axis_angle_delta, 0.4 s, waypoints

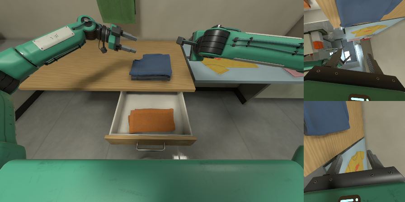R 664 -195 1002, 88 1 -47, 47 0 88, 70. L 694 95 1009, 16 -91 -39, 93 1 36, 70. Base. Head 0 52. Camera 130 0 1245, 62 0 -79, 0 -100 0

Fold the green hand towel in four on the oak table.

right position: 4.0 -1.5 1.7; rotation: -0.01 -1.00 0.00 10.9
left position: 4.6 -0.7 1.5; rotation: -0.85 0.40 0.35 27.1
base: 0.0 0.0 0.0
